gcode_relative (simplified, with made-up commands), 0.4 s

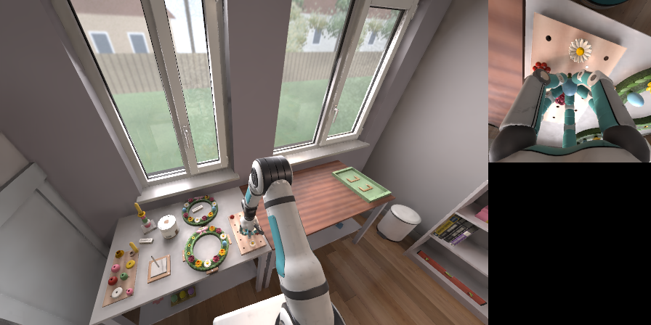R 556 -10 65, 0 0 -100, 50 87 0, 23, tips 0 -20 147, 19 -6 148, 12 16 147, -11 15 148, -18 -6 147. Camera 28 164 965, 79 -22 -58, -26 -96 0

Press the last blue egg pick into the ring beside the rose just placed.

G91 G1 X-1.7 Y49.7 Z42.1 A0.0 B0.0 C0.0 S5.3
M100 (thumb) 0.0 11.9 -7.1
M100 (index) -16.1 5.4 -11.0
M100 (middle) -9.8 -12.8 -9.4
M100 (ring) 10.2 -13.6 -11.1
M100 (little) 16.6 5.1 -11.4
